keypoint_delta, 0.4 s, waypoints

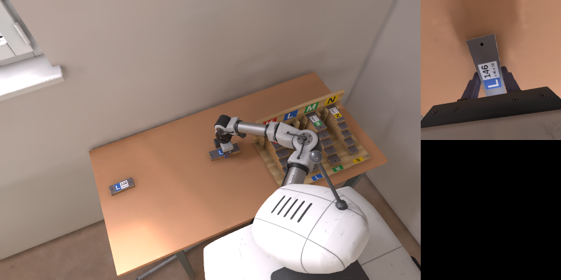R 7 1291 756, 0 100 0, 33 0 -95, 45. Base. Camera 1322, -4 84 54, 100 5 0

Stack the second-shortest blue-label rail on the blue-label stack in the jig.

R567357501489501482512500517 B500500500
